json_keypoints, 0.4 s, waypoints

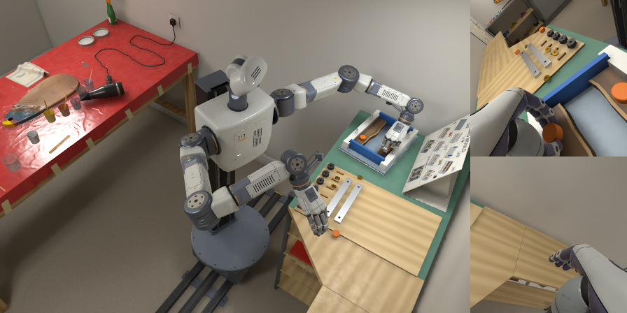R 551 -73 1160, 0 0 -100, 100 0 0, 96, tips 15 -12 123, 21 106 124, 4 106 125, -13 107 122, -28 104 102. L 390 628 924, 1 1 -100, -16 99 1, 23, tips 15 -26 124, 24 -64 126, 6 -65 125, -10 -42 56, -22 -42 51. Base. Camera 994 -742 2296, -53 41 -74, 61 80 1
{"right": {"points": [551.5, -73.1, 1280.2, 493.4, -73.1, 1160.2, 609.4, -73.2, 1160.1], "thumb": [15.0, -12.0, 123.1], "index": [21.1, 105.7, 124.2], "middle": [3.9, 106.3, 125.3], "ring": [-12.5, 106.7, 121.6], "little": [-28.1, 104.4, 102.2]}, "left": {"points": [389.2, 626.7, 1043.9, 386.7, 649.4, 924.2, 393.6, 607.1, 923.7], "thumb": [14.8, -26.4, 124.5], "index": [23.7, -63.6, 125.8], "middle": [5.8, -65.1, 125.2], "ring": [-9.7, -42.0, 56.2], "little": [-21.7, -41.5, 51.1]}, "base": [0.0, 0.0, 0.000]}

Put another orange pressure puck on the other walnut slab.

{"right": {"points": [551.1, -73.3, 1280.3, 493.1, -73.3, 1160.3, 609.1, -73.3, 1160.2]}, "left": {"points": [380.4, 619.9, 1026.5, 388.3, 640.3, 907.7, 393.0, 612.3, 906.6], "thumb": [14.8, -39.4, 121.5], "index": [23.0, -55.6, 123.9], "middle": [5.7, -60.3, 123.7], "ring": [-10.7, -43.0, 55.2], "little": [-21.3, -41.5, 51.1]}, "base": [0.0, -0.1, 0.000]}
